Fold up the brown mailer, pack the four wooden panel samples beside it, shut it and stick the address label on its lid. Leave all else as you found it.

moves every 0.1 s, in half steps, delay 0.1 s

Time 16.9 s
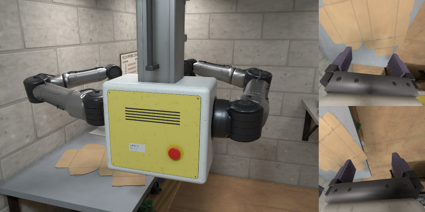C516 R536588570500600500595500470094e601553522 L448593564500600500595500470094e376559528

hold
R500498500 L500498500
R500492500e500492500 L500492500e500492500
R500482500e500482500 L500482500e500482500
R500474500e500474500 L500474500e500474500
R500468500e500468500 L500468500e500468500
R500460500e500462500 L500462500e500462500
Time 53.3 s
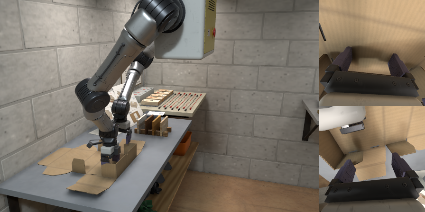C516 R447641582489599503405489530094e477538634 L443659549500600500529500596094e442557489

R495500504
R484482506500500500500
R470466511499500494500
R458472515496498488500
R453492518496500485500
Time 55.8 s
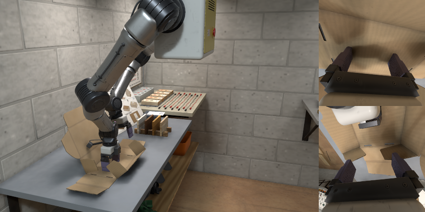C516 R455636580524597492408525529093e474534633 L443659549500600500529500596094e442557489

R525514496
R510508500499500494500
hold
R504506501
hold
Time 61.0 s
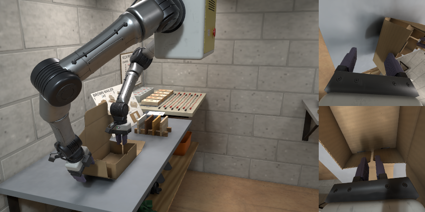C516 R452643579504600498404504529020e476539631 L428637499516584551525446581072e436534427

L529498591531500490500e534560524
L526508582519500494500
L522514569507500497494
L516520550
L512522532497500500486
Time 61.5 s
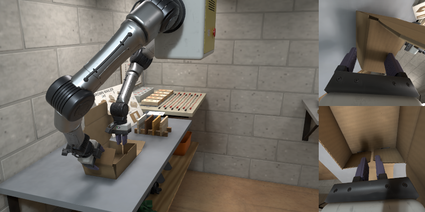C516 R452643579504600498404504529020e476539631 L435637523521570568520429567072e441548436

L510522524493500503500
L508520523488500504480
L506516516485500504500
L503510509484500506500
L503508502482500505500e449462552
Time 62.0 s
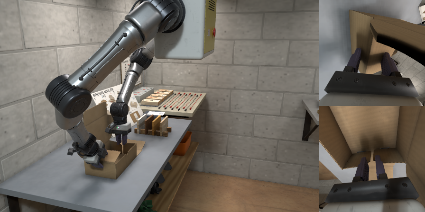C516 R452643579503600498404504529020e476539631 L437641528519575563522434572053e435546444

L503506502482500505500e461470549
L505508503479500505495
L503512502473502508500
L502518501466500510494
L501522498463500511500
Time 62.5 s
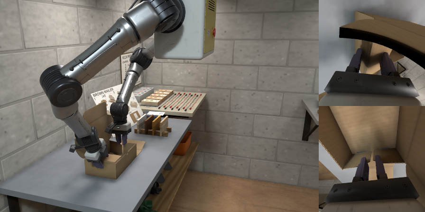C516 R452643579503600498404504529020e476539631 L437643528514588545526453584044e430543452

L500526500463500511492
L500528497463500511494
L502534501463500511496
L502538497463500511497
L500538493469500510500
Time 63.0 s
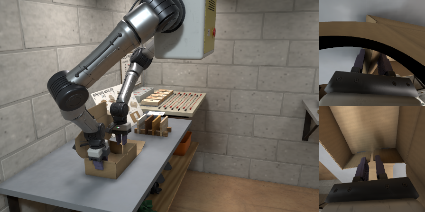C516 R452643579503600498404504529020e476539631 L437650527504599514529486595037e432548464

L499534492478500507500e509514543
L500530493488500504500
L500526493
L500516493497500500468
L501506491
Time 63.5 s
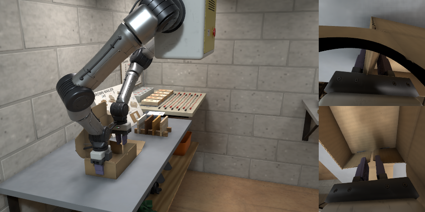C516 R452643580503600498404504529020e476539631 L437655527500600501529499596032e433550470

L500500490
L499502487
L498502486
L501504491
L501504496
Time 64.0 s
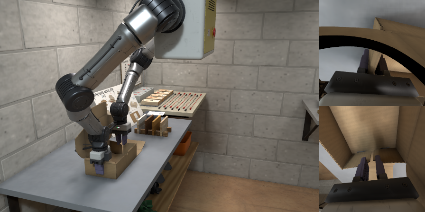C516 R452643579503600498404504529020e476539631 L436655525500600500529500596012e433550468

hold
L502504497
hold
L502502497
hold
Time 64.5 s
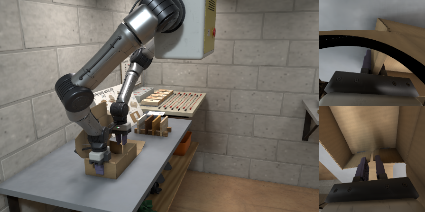C516 R452643579503600498404504529020e476539631 L436655524500600500529500596008e433550468

hold
hold
hold
L502512497500500500508
L502520497
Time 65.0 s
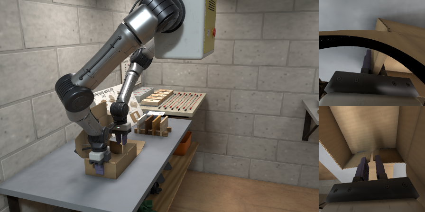C516 R452643579503600498404504529020e476539631 L436655524500600500529500596008e433550468

L502528497
L502536497
L502536497
L502534497
hold
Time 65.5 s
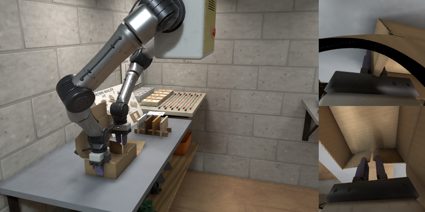C516 R452643579503600498404504529020e476539631 L436656524500600500529500596009e434551468

hold
hold
R503510502 L502528497500500500500
R503498502501498498500 L502518497
R504484508501502498540 L503506495e498498503
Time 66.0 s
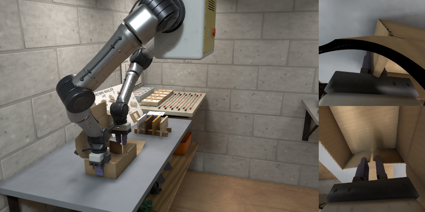C516 R452643579503600498404504529020e476539631 L436656524500600500529500596009e434551468

R510468534501514498500 L503504495
R519460564502530501500
R525476586502548501500 L503504500
R529496591502560501500
R530506594502564501500e565494557
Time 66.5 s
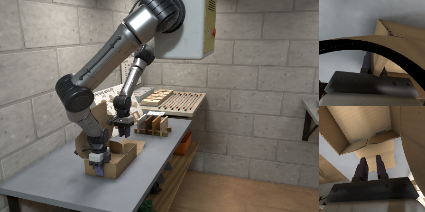C516 R457637593503600499415503553032e486534647 L436656524500600500529500596009e433550468

R531506595502566501500e561490552
R529506595502566501500e566492549
R531508592504566501500e568496542
R528514585504566501500e559500531
R523526575503566502500e548506519
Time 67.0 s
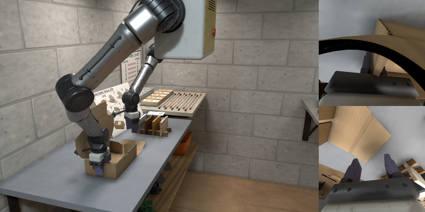C516 R464638617502600500459500591060e503532658 L436656524500600500529500596009e433550468

R518546559503566502500
R513566538502564501500
R508584520502564501500
R504586512503560502500
R502556504503538502500
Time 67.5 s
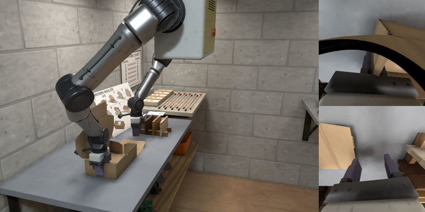C516 R468654629501600502518498598060e509543653 L436656524500600500529500596009e433550468

R502522501502514501500
R500502503500502500500
hold
hold
hold
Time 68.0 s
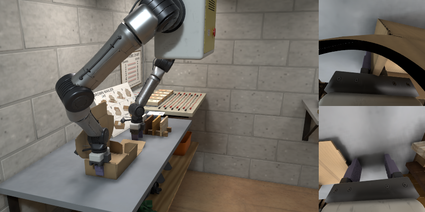C516 R468659629501600502529498596060e509545651 L436656524500600500529500596009e433550468

hold
hold
hold
R500502497
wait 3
R504498488493500503500 L502506501500500500490
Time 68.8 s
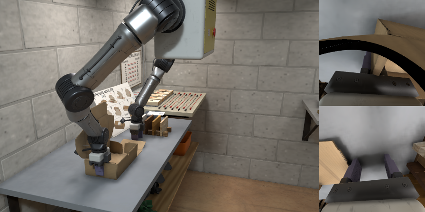C516 R468659629501600502529498596060e509546651 L436656524500600500529500596009e433550468

R504496473487502505500
R502482470479502505500e507488515
R495468469475500507500e508478523
R489460463470498508500e510476524
R488458458466500510513e514478522
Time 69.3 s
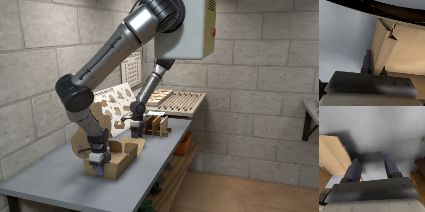C516 R467653623495599484529516594060e511542655 L436656524500600500530500595009e433550468

R488452455465500512500
R488448455465500512500
R482446441463500511500
R478448426463500511500
R475458414463500511500
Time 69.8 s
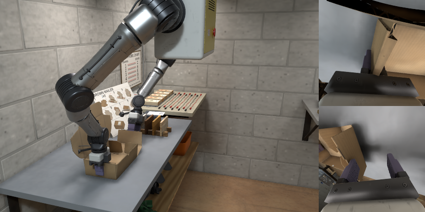C516 R463640608486588454526548584072e516538659 L436656524500600500530500595009e433550468

R475470410466500510500
R473484406466500510500
R475496407469500510500
R477508418481500506500e484542460
R482514431493500503493
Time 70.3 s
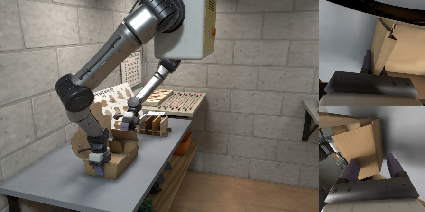C516 R456636585479571432521571567072e516549651 L436656524500600500530500595009e433550468

R484518453
R493524468503500500485
R494524477507500497500
R496522478513500495493
R497518483523498492500
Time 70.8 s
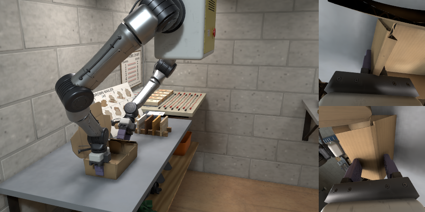C516 R453640576479572434522569569054e511552646 L436656524500600500530500596009e433550468

R500512490528498491495
R500514493534500490500
R500516493535500488494
R501520496537500489500
R502524494537500489492
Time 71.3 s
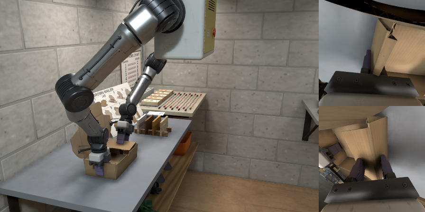C516 R453644576488591460527542587042e495547642 L436656524500600500530500596009e433550468

R502530497537500489494
R502538497537500489492
R503552500538500487500
R505568503542500485500
R501502496497500500500 L501500496500500500500
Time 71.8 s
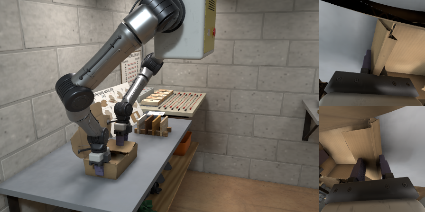C516 R453644576494598480529521594037e491548638 L436656524500600500530500596009e433550468

hold
hold
hold
hold
R500500497495502504511 L500500503500500500508
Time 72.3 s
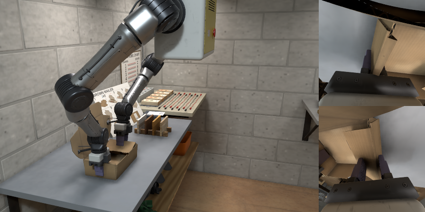C516 R453643575494598479529522593034e492548638 L436656523500600500529500596009e432550467

R501500496485502507519 L500502503
R501500496474500509500 L500506503
R500500493469500510500 L500514503
R499500494478500507500 L500522503
L500528503
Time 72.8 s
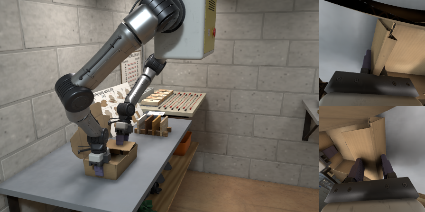C516 R452643574488591461527541587053e496548642 L436656523500600500530500596009e433550467

L500532503
L502534501
hold
hold
hold
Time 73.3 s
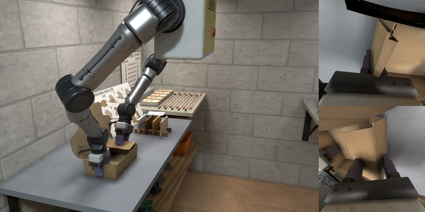C516 R452643574487591461527541587053e496548642 L436656523500600500530500596009e433550468

hold
L503528502
L502524501
L500522503
hold
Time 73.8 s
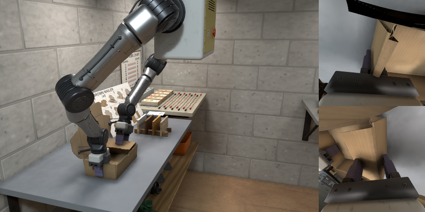C516 R452643574487591461527541587053e496548642 L436656523500600500530501596010e433550468

hold
hold
hold
hold
hold
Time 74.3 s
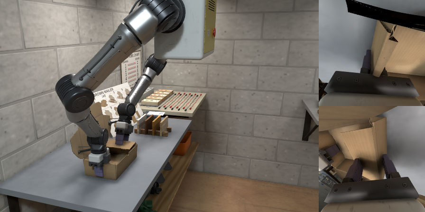C516 R452643574487591461527541587053e496548642 L435656523500600500530501596010e433550468

R504502505 L503522502
hold
hold
hold
hold
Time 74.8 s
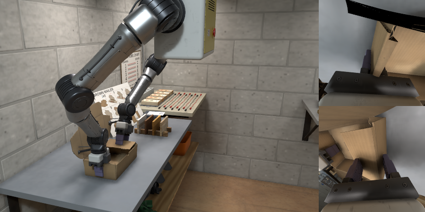C516 R452643575487591461527541587053e497548642 L435656523500600499530501596010e433550468

hold
hold
hold
hold
hold
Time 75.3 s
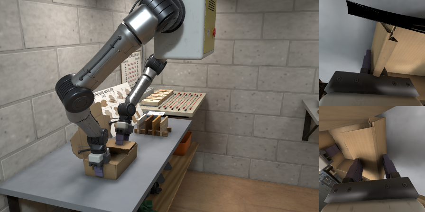C516 R452643575487591461527541587053e497548642 L435656523500600499530501596010e433550468

hold
hold
hold
hold
hold
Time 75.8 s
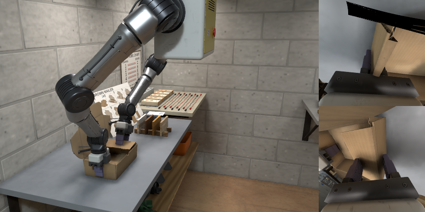C516 R452643575487591461527541587053e497548642 L435656523500600499530501596010e433550468

hold
hold
hold
R503502509506500499495
R506502516512500496490
R506506516517502493500e489496492
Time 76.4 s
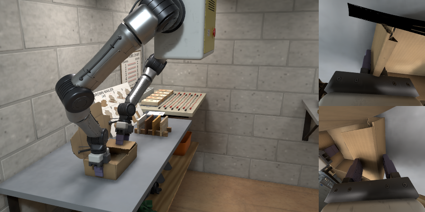C516 R453643576488593464527538588053e497548642 L435656523500600499530501596010e433550468

R504510512520502492489
R501514508521500495500
R502514504515500496500
R502510504509500497500
hold
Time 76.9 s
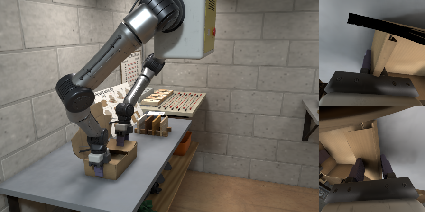C516 R453645577492597476529525592043e494548639 L435656523500600499529501596010e433550468

hold
hold
hold
R504512505507500497497
R504516505512500496496
R503522507515500496500
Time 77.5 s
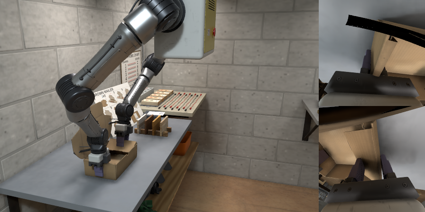C516 R453646577493598479529522593043e493549637 L435656523500600500530500596010e433550468

R504522508515500496500
hold
hold
hold
hold
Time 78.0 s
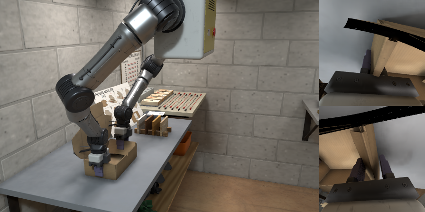C516 R453649577495599487529514595039e491550635 L435656523500600500529500596010e433550468

hold
R503514500511500495495
R502526497520500492493
R500532493522500493500
R503528500518500495500
R502516504
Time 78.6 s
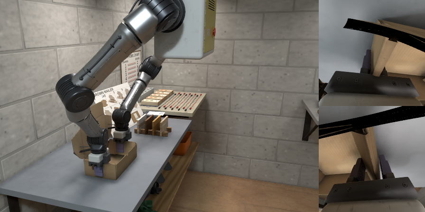C516 R453653576499600498530502595037e488553627 L435656523500600499530501596010e433550468

R504508508504500498467
R506504509
R504502505
R502504501
R502504497
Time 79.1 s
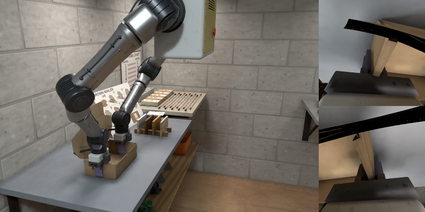C516 R453654579500600501530499595009e489553627 L435656523500600500529500596010e433550468

R502504497
R501504498
hold
R501504498 L504522501
hold
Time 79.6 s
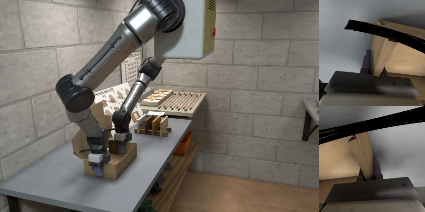C516 R453655579500600501530499596008e489553627 L435656523500600499529501596010e433550468

hold
hold
R502514501500502500508
R502524501
R502532501e498512479 L504524501
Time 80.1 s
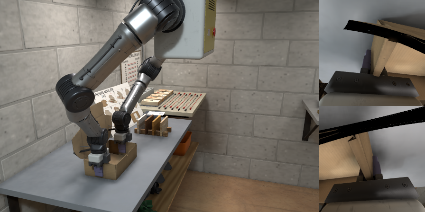C516 R453655579500600501530499596008e489553627 L435656523500600500529500596010e433550468

R502540501 L504528501
R503534502 L504530501
R504534501500502500508 L504534501
hold
hold
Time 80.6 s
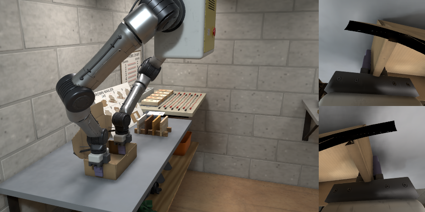C516 R453656579500600501530499596009e488554626 L435657523500600499529501596010e434550468

hold
R504530501 L504530501
R504516501 L504516501
R504504501 L504502501
R504502501 L504500501
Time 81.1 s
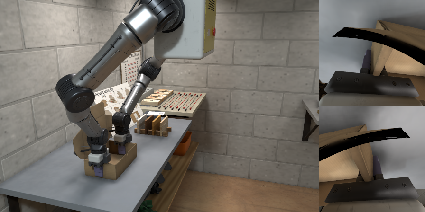C516 R453656579500600501530499595009e488554626 L435656523499600500529501596010e433550468

R504502501
hold
hold
hold
hold
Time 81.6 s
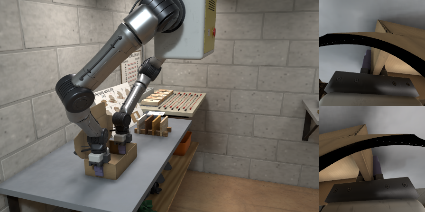C516 R453656579500600501530499595009e489554627 L436656523500600500530500596009e433550467

hold
R500504500500500500521 L503502500500500500521
hold
hold
hold
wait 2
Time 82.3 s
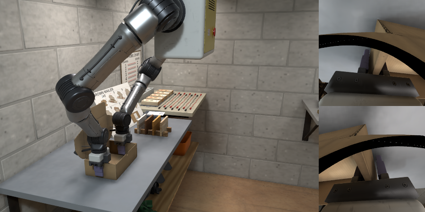C516 R453656579500600501530499596030e489554627 L436656523500600500529500596026e433550467

hold
hold
R501480498 L500482500e487486498
R501436498 L500444500
R503402507500498500500e492450560 L497412498
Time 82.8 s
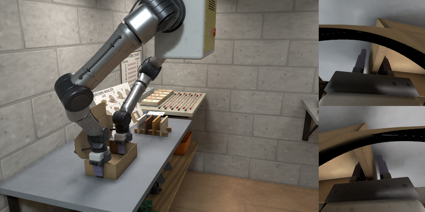C516 R454653579500600501530499595030e489553627 L436653523500600500530500596030e432549467

R509396518500492500500e495442567 L499404492
R531416536500480500500e510444570 L506414475498500499504
R553444561501462498500e526446574 L512430448
R566468580501450498500e538446575 L515446425
R570478585500446497500e545446572 L517456412500500500500
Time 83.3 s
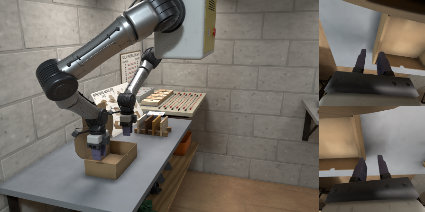C516 R463631591500600501506499600030e492537649 L438630513500600500530500595034e425534450

R570480585498448499500e548444568 L515470430
R570480585500448500500 L508486464
R570480588501448498500
R569484590501448498500e574456554
R565490589500448500500e588462549
